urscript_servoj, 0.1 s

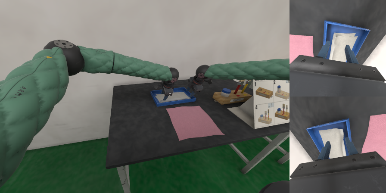R joints -37 110 27 111 85 -55 -50, 740 -554 74, 38 -3 -93, -92 7 -38, 47. L joints 106 -7 -109 83 86 -69 -2, 757 -346 71, 37 -3 -93, 93 -7 37, 48. Torso joints 527. Base. Camera 149 -32 505, 81 -22 -55, -27 -96 0
servoj([-0.6505, 1.9123, 0.4650, 1.9309, 1.4871, -0.9659, -0.8642]) # right
rq_move(145) # right
servoj([1.8585, -0.1264, -1.9049, 1.4428, 1.5051, -1.2047, -0.0395]) # left
rq_move(143) # left
set_torso([0.527])
set_base([0.000, 0.000, 0.0000])

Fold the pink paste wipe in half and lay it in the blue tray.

servoj([-0.5318, 1.8434, 0.4425, 1.9935, 1.5266, -1.1212, -0.8810]) # right
rq_move(152) # right
servoj([1.8906, -0.1102, -1.8586, 1.5010, 1.5760, -1.2468, -0.0382]) # left
rq_move(150) # left
set_base([0.000, 0.000, 0.0003])
